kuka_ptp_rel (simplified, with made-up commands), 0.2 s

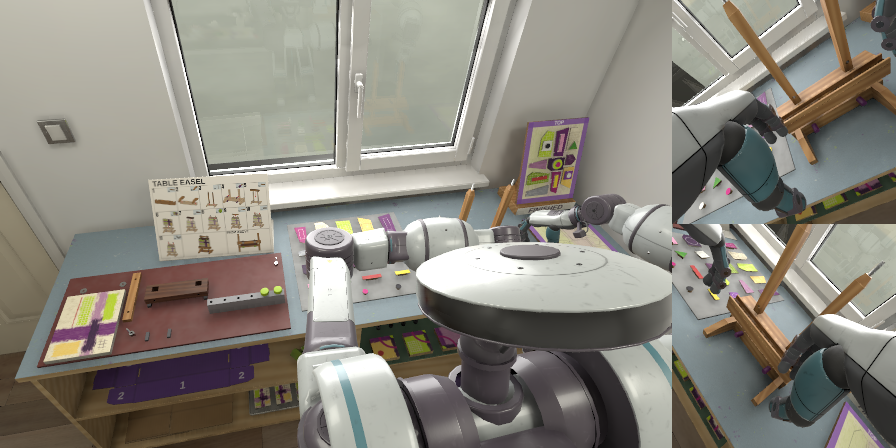R joints 56 91 -44 103 99 -43 -18, 621 -563 210, 1 0 -100, 90 43 0, 38, tips 22 29 153, 30 87 154, 6 87 154. L joints 100 -5 -92 95 39 -98 98, 598 -326 187, 2 2 -100, -100 -2 -2, 87, tips 22 -5 153, 34 -112 154, 9 -111 155. Torso joints 477. Base. Camera -129 278 1112, 72 -18 -67, -22 -97 2

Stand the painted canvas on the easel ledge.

R: GRIP(38.0)
L: GRIP(86.1)
SET_base({forward 0.0, left 29.4, turn_left 0.50})
